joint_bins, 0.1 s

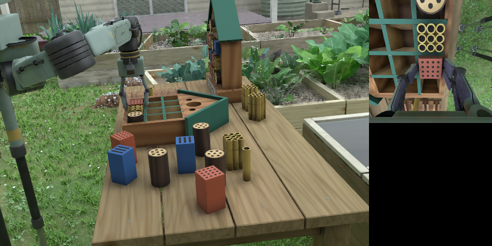R joints 58 105 -77 132 110 -89 -14, 557 69 99, 0 0 -100, -100 -1 0, 60. Torso joints 618. Base. Camera 638 -1190 505, 6 93 -37, 99 -9 -7

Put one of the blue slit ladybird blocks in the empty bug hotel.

128 129 130 127 130 127 128 128 128 128 128 128
